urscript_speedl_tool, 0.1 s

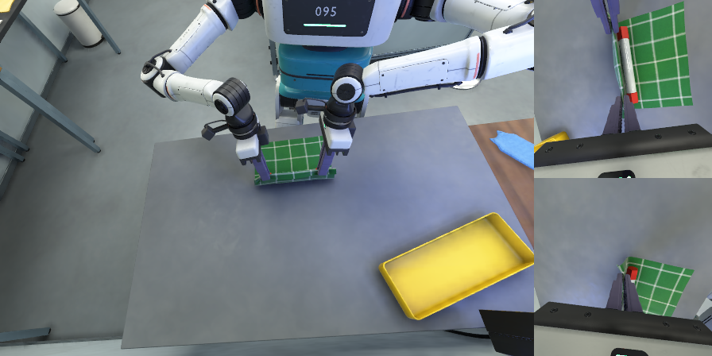R -78 627 321, 15 96 -22, -5 23 97, 5. L 84 628 328, -14 96 -23, -4 22 97, 6. Base. Camera 694, -10 89 44, 99 11 0

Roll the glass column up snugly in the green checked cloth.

speedl(in_tool([0.005, 0.095, 0.015, 0.24, 0.01, -0.07]), a=5) # right
rq_move(255) # right
speedl(in_tool([-0.005, 0.094, 0.013, 0.24, 0.01, 0.03]), a=5) # left
rq_move(246) # left
set_base([0.000, 0.000, 0.00])
